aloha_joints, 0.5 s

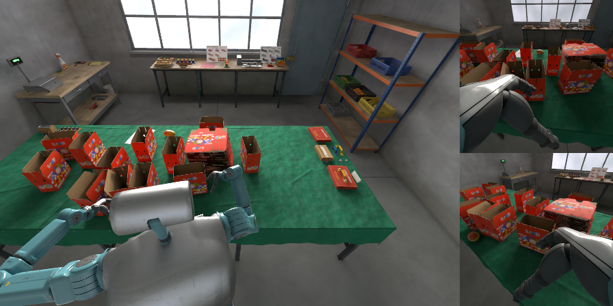R joints 15 22 12 120 52 -98 35, 421 -242 400, -10 61 -79, 98 -8 -18, 96, tips 15 -12 123, 21 104 125, 4 106 125. L joints 51 77 -62 113 84 -38 51, 441 271 400, -6 -62 -78, -99 -7 14, 96, tips 15 12 123, 21 -106 124, 4 -106 125. Torso joints 506. Base. Camera -286 -87 1322, 69 -27 -67, -36 -93 1
[0.890, 1.352, -1.081, 1.979, 1.463, -0.663, 0.888, 1.00, 0.015, 0.012, 0.123, 0.021, -0.106, 0.124, 0.004, -0.106, 0.125, 0.256, 0.391, 0.201, 2.092, 0.902, -1.718, 0.608, 1.00, 0.015, -0.012, 0.123, 0.021, 0.104, 0.125, 0.004, 0.106, 0.125, 0.506, 0.000, 0.000, 0.000]

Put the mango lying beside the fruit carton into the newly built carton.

[0.891, 1.351, -1.081, 1.980, 1.460, -0.664, 0.892, 1.00, 0.015, 0.013, 0.122, 0.021, -0.105, 0.124, 0.004, -0.106, 0.125, 0.257, 0.392, 0.202, 2.089, 0.904, -1.718, 0.606, 1.00, 0.016, -0.013, 0.123, 0.021, 0.106, 0.124, 0.004, 0.106, 0.125, 0.506, 0.067, 0.149, -0.114]
